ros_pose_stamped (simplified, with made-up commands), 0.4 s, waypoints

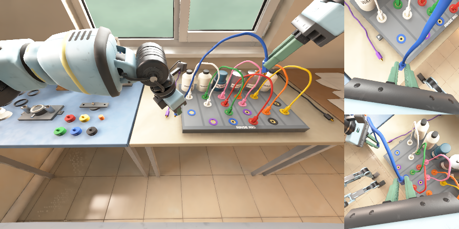R 543 -266 301, 17 35 -92, 91 -42 1, 16. L 530 -18 127, 23 -30 -92, -82 -58 -2, 16. Base. Head 0 48. Camera 226 0 437, 67 0 -74, 0 -100 0
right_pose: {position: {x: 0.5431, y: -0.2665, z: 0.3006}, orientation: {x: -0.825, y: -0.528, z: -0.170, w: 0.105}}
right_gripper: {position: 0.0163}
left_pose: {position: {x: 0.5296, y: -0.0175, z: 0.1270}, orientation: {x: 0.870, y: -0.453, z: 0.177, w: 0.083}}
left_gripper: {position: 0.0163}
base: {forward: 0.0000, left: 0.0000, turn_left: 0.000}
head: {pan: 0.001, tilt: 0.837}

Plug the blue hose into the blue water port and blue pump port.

right_pose: {position: {x: 0.5236, y: -0.2644, z: 0.2507}, orientation: {x: -0.874, y: -0.365, z: -0.297, w: 0.123}}
right_gripper: {position: 0.0001}
left_pose: {position: {x: 0.5742, y: -0.0529, z: 0.1176}, orientation: {x: 0.814, y: -0.486, z: 0.279, w: 0.153}}
left_gripper: {position: 0.0001}
head: {pan: 0.002, tilt: 0.835}
